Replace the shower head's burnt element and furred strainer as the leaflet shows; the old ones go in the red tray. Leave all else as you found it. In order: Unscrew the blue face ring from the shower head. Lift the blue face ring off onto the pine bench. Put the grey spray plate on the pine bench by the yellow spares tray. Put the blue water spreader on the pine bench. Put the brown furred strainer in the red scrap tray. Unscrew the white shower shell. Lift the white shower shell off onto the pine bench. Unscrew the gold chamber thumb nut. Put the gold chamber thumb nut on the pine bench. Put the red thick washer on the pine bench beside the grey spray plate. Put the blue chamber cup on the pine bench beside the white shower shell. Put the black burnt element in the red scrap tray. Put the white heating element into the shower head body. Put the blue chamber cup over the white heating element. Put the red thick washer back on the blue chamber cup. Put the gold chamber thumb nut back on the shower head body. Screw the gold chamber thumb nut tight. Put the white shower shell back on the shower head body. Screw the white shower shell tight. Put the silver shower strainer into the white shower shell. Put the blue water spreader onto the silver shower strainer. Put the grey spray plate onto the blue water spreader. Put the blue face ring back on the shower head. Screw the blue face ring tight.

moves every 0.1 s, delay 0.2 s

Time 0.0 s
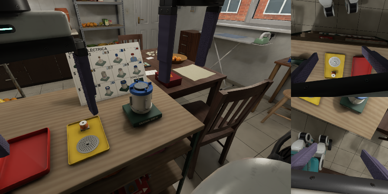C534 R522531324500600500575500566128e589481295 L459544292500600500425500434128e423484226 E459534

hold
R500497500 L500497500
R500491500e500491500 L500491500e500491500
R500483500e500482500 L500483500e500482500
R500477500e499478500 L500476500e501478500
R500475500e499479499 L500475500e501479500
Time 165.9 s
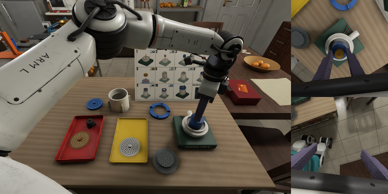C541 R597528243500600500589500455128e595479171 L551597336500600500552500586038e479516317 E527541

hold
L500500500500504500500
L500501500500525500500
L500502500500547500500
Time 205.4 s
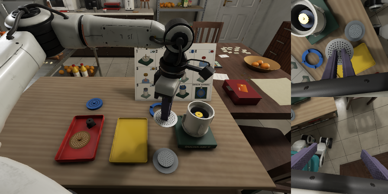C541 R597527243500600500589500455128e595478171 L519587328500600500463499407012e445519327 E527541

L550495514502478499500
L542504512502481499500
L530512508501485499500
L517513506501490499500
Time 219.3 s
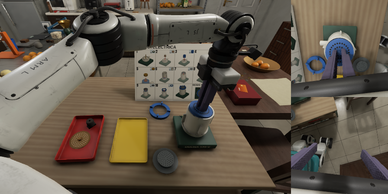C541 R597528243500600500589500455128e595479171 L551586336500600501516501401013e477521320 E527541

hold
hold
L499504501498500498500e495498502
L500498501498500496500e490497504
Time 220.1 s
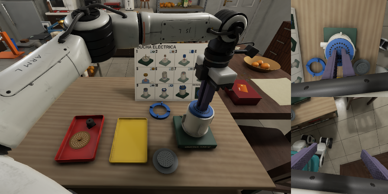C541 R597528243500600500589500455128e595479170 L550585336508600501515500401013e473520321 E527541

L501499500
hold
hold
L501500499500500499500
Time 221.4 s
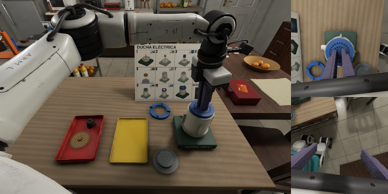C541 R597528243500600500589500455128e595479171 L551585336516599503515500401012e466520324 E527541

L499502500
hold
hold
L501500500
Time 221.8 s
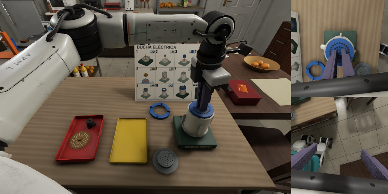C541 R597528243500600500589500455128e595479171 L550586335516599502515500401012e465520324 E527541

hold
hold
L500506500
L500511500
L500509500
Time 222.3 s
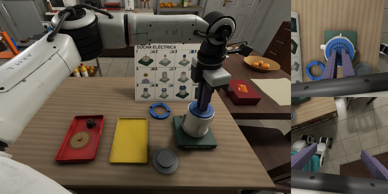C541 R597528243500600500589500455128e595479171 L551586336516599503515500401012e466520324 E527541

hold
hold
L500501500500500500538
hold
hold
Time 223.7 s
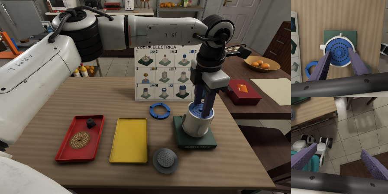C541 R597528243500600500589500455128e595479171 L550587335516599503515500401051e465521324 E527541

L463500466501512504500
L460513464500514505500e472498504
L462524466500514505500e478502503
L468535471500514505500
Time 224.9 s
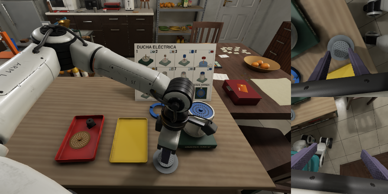C541 R597528243500600500589500455128e595479171 L518615306500600500462500407051e448529329 E527541

hold
hold
L500500500500500500522
hold
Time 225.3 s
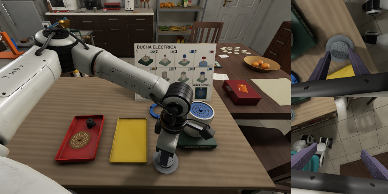C541 R597528243500600500589500455128e595479171 L518616306500600500461500408051e448530329 E527541

hold
hold
hold
hold
L500501500
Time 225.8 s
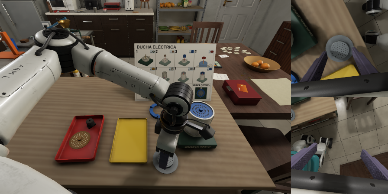C541 R597528243500600500589500455128e595479171 L518616306500600500461500408073e448530329 E527541

L500508500
L500515500
L500516500
L501513499
L500507499
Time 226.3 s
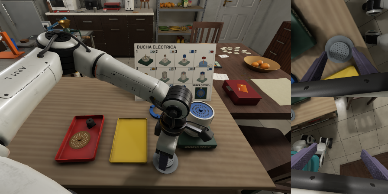C541 R597528243500600500589500455128e595479171 L518620306500600499461499408073e449532329 E527541

hold
hold
hold
L500500500500500500460
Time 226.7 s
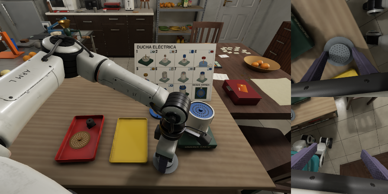C541 R597528243500600500589500455128e595479171 L518623306500600500461500408073e449534329 E527541

L500500500500500500460
L500500500500500500460
hold
L500500500500500500460
L500500500500500500490
L501492501500499500490
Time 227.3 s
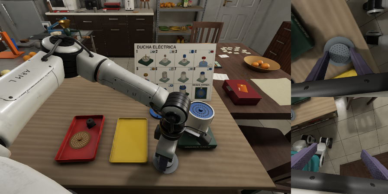C541 R597528243500600500589500455128e595479171 L518623306500600500461500408059e449534329 E527541

L502478502500497500490e500485499
L506464505500494500500
L510455509500490500500
L514450513500488501500
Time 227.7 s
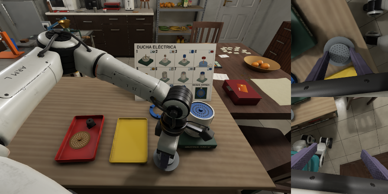C541 R597528243500600500589500455128e595479171 L518617306500600500464500407059e449531329 E527541

L516449515500488501500
L519451517500488500500
L523454521500487500500
L528462526501487500500
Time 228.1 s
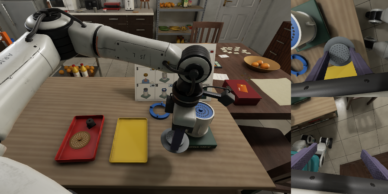C541 R597528243500600500589500455128e595479171 L525595312500600500481499402059e451521327 E527541

L534473531501488500500
L537484534501488500500
L537494534501488500500
L531504530501490500500
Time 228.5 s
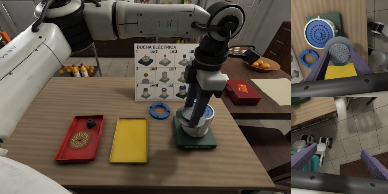C541 R597528243500600500589500455128e595479171 L538580324499600499501499400059e461515324 E527541

L522512522501492499500
L513513513502495499500
L505508505
hold
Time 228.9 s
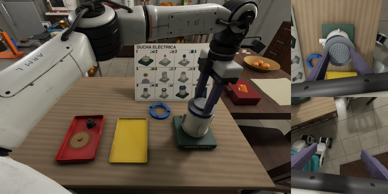C541 R597528243500600500589500455128e595479171 L550582335499600499515499401059e476518319 E527541

hold
L500500501
hold
hold
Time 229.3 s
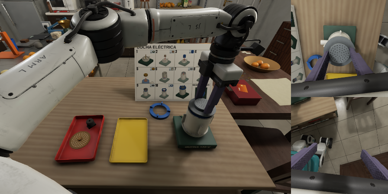C541 R597528243500600500589500455128e595479171 L550583336500600500516500401059e477519319 E527541

L500505499
L500509499
L500510500
L500508500
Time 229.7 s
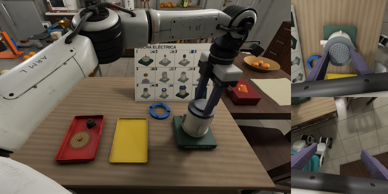C541 R597528243500600500589500455128e595479171 L551584336500600500515500401059e478519319 E527541

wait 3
L500502500500500500540
L500501500500500500540
L500501500500500500540
L500501500500500500540
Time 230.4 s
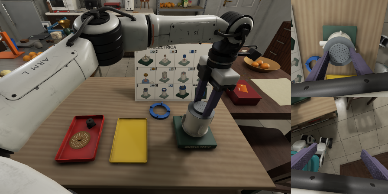C541 R597528243500600500589500455128e595479171 L551587336500600500516500401059e477521320 E527541

L500500500500500500540
L500500500
hold
hold
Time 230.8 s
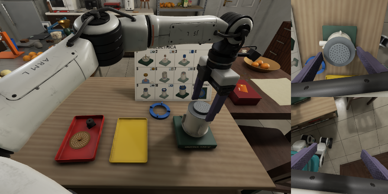C541 R597528243500600500589500455128e595479171 L550587336500600500516500401099e477521320 E527541

hold
hold
L500496500
L500491500
L495486505500493500500
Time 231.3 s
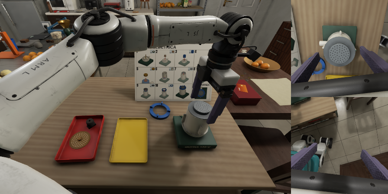C541 R597528243500600500589500455128e595479171 L551587336500600500516500401118e477521320 E527541

L485483515500480500500
L473486527500467500500e478488506
L463493536500458500500
L458501541500453500500
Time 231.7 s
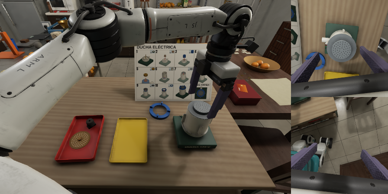C541 R597528243500600500589500455128e595479171 L548582339500600500529500404118e475518320 E527541

L457509542500451500500
L461522538500451500500
L468537531500452501500
L476548524500452501500
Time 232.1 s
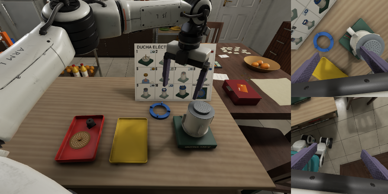C541 R597528243500600500589500455128e595479171 L530581356500600500583499445118e462517324 E527541

L482555517501452501500
L489553510501463500500
L496544504501481500500
L499529501500494500500
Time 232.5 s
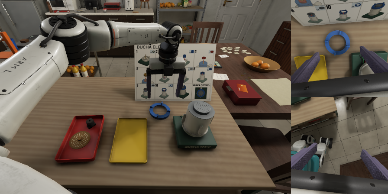C541 R597528243500600500589500455128e595479171 L519601367500600499599500515118e456525327 E527541

L500513500500499500500
L500503500
hold
hold
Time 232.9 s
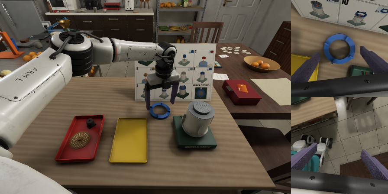C541 R597528243500600500589500455128e595479171 L518615368500600499594500533118e456532328 E527541

L500510500
L500521500
L500524499
L500519499
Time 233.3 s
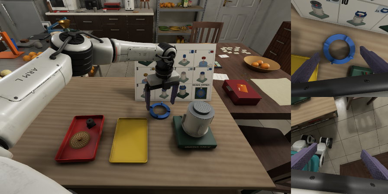C541 R597528243500600500589500455128e595479171 L518616368500600500595500533118e456533328 E527541

L500510499
hold
L500500500
hold
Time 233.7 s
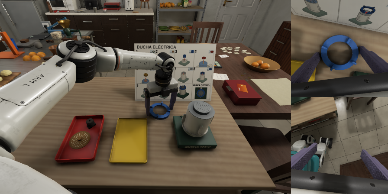C541 R597528243500600500589500455128e595479171 L518624367500600500595500533118e457537328 E527541

L500500500500500500460
L500500500500500500460
L500500500500500500460
L500500500500500500460
L500500500500500500490
L500500500500500500490
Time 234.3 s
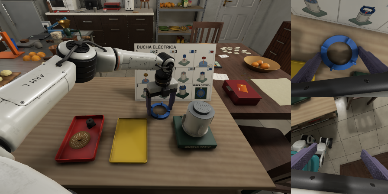C541 R597528243500600500589500455128e595479171 L518624367500600500595500532104e457537328 E527541

L500497500500500500490
L501484499500498500500
L503467497500495500500
L507454494500492500500e499472498
L509446491500490500500
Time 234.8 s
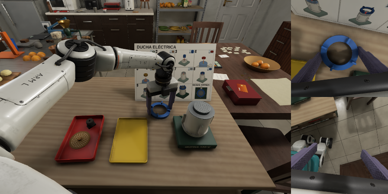C541 R597528243500600500589500455128e595479170 L518622367500600500594500534103e456535328 E527541

L511443489499488500500
L514444487499488500500
L519448482500488501500
L526455476500488501500
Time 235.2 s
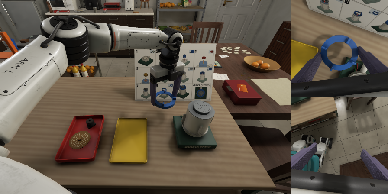C541 R597528243500600500589500455128e595479171 L522599364501600500588499547103e456523327 E527541

L533468468500488500500
L538481463500489500500
L540492462499489500500
L538500464499489500500
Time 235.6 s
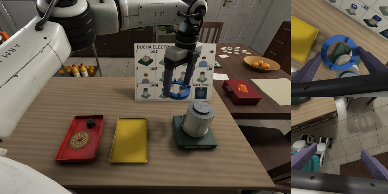C541 R597528243500600500589500455128e595479171 L532580353500600500578500563103e464513323 E527541

L529509472500491500500
L519513481500494499500
L509509491500497499500
hold
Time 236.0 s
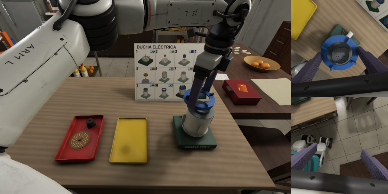C541 R597528243500600500589500455128e595479171 L548579338499600500567501574103e476512317 E527541

hold
L500506500
L501512500
L500513501
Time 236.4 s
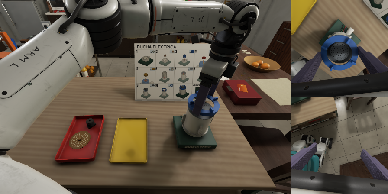C541 R597528243500600500589500455128e595479171 L550581336500600500565500576103e478513317 E527541

L500510500
L500505500
hold
hold
